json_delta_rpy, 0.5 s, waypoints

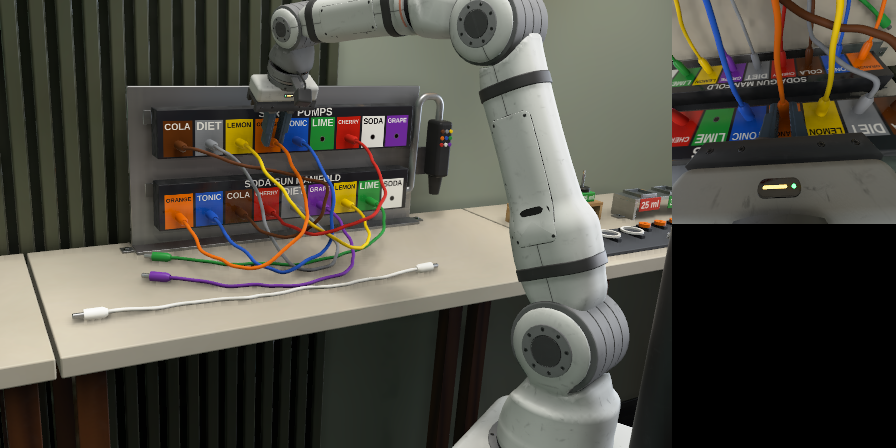R 660 -142 204, 39 -22 -89, 47 88 -1, 15. Base. Camera -145 845 421, 53 -80 -28, -82 -57 5

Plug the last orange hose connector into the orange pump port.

{"arm": {"position": {"x": 12.2, "y": -8.2, "z": -0.2}, "rotation": {"roll": -1.2, "pitch": -2.6, "yaw": 0.1}, "grip": 0.00}, "base": {"forward": 0.2, "left": 0.0, "turn_left": 0.0}}
